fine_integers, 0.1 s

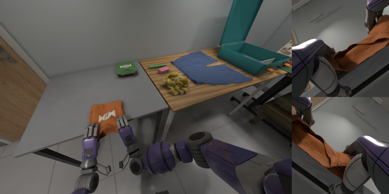R 468 67 770, 93 18 -32, 30 17 94, 54, tips 15 12 124, 21 81 125, 4 81 125, -12 81 121. L 453 199 768, 95 1 -32, -32 11 -94, 53, tips 15 -14 125, 21 -81 125, 4 -82 125, -12 -81 122. Base. Head -11 47. Camera 174 -16 1283, 67 -14 -73, -20 -98 0
46787,6696,77041,12253,16636,10876,5369,1529,1244,12433,2092,8103,12542,435,8124,12540,-1248,8084,12133,45310,19929,76759,-13554,15008,-9610,5275,1509,-1368,12452,2092,-8075,12521,385,-8209,12514,-1215,-8099,12154,0,0,0,-1995,8207

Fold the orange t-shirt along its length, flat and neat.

46910,6773,77253,12179,16578,10897,4688,1529,1744,12433,2094,7801,12541,435,7924,12540,-1248,7584,12133,45408,19911,76959,-13537,15012,-9591,4645,1508,-1868,12452,2096,-7790,12523,385,-8109,12514,-1215,-7599,12154,-11,3,0,-1970,8206
